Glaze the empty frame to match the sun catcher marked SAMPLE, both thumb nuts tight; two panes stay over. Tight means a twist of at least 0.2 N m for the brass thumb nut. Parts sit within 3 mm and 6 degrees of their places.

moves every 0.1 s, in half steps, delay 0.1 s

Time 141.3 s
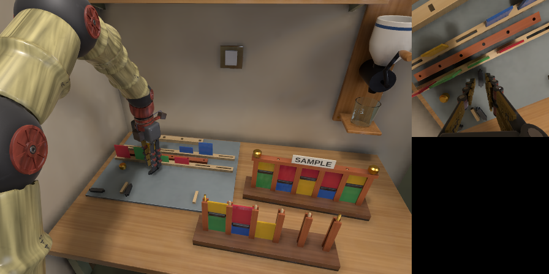C535 R447655432500600500583500444026e444518350

R499522496500500500500
R500516497
R500508497
hold
hold
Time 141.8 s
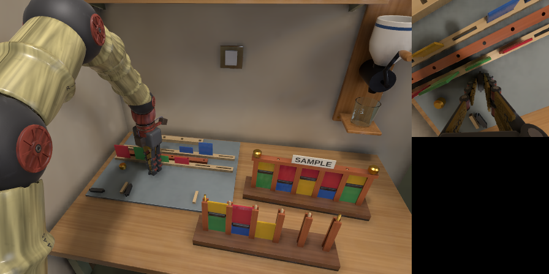C535 R447661431500600500583500444016e444521352

hold
hold
hold
R499484498
R502466496
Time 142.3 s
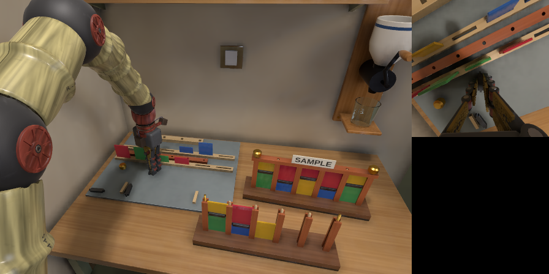C535 R447661431500600500583500444013e444521352

R512438486502504499500
R530422469500508500500
R558426447500520500500
R584446429498532501500
R598460417498538501500
